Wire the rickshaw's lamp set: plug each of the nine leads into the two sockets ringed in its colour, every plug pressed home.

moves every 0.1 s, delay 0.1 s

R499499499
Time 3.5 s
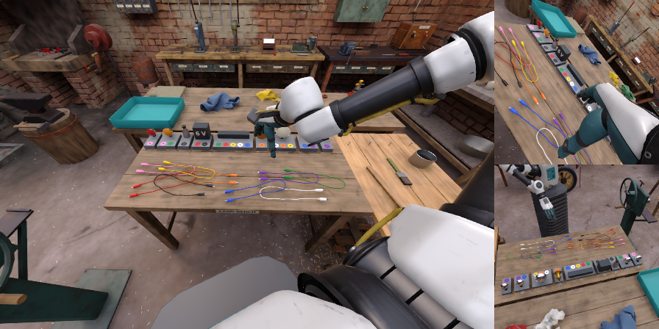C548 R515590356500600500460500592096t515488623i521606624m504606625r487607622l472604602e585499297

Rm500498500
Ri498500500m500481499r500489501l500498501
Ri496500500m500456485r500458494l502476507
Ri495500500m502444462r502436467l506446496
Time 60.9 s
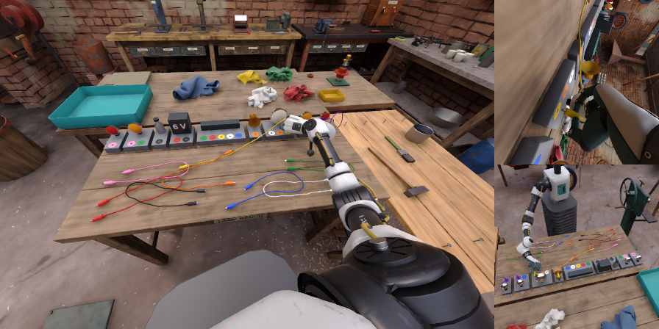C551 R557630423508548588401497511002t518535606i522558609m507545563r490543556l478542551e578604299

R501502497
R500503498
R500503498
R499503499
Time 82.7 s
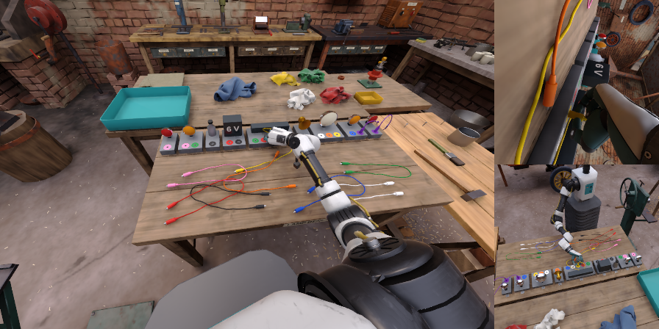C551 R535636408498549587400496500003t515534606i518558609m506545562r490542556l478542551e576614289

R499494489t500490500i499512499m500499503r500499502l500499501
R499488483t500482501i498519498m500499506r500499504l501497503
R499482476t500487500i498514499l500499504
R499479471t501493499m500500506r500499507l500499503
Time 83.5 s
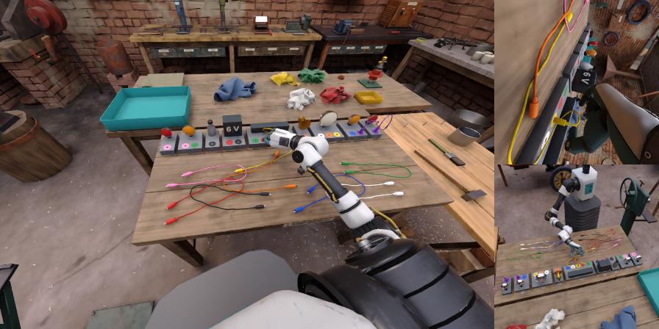C551 R535626393499550587400494502028t516518606i516577608m506544573r490540565l478539559e588612279

R498491494485515516500m500500501
R499491494483518519500
R500489495482520521500
R500490495480521522500
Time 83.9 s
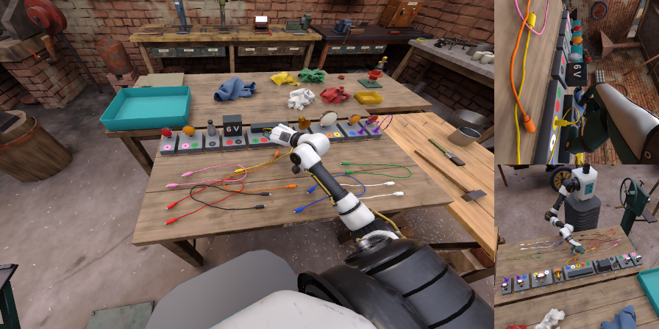C551 R535624390503568574407475527027t516518607i516577608m506543574r490540566l478539559e588612278

R499491496480521522500
R500491496480521522500
R501491497480521522500
R501491497480521522500
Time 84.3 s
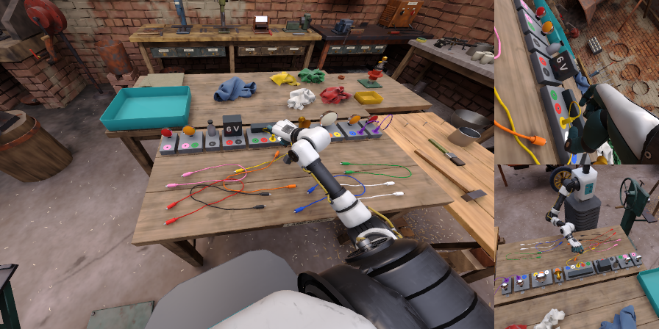C551 R535621387497586551431462561027t516518607i516577608m506543574r490540566l478539559e587613280

R501492497480520522500
R502492497480521522500
R503491497480521522500
R502491497480521522500
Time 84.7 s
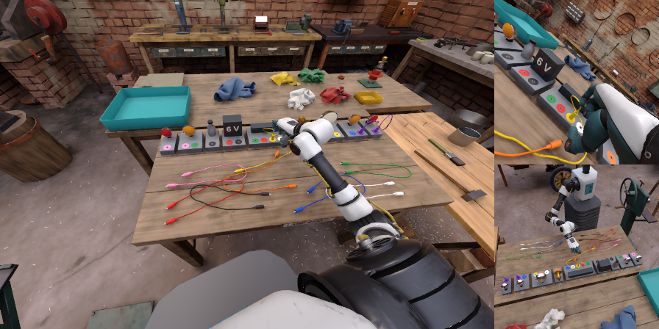C551 R536619386478594525469469590027t516518607i516577608m506543574r490540566l478539559e588609284

R503491498480521522500
R503491499481520521500
R504490499482518519500
R504490499485515516500
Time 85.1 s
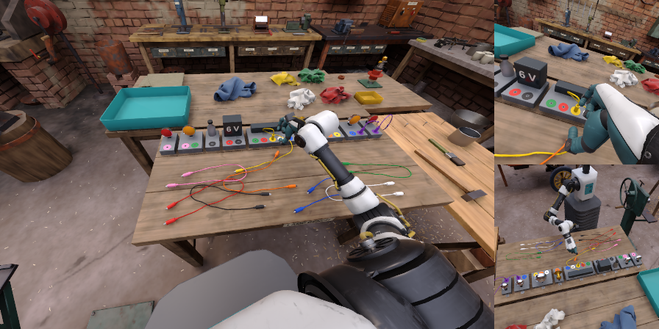C551 R536615385454589509503491600027t516518607i516577608m506543574r490540566l478539559e591604287

R506492499491509509500
R507496499496504504500
R505498499
hold
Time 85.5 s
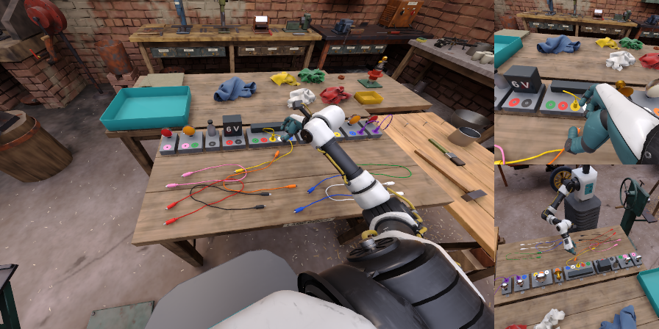C551 R539614385447585506512501599027t516518607i516577608m506543574r490540566l478539559e595600288

hold
hold
B499501503
B497504514
B494509529
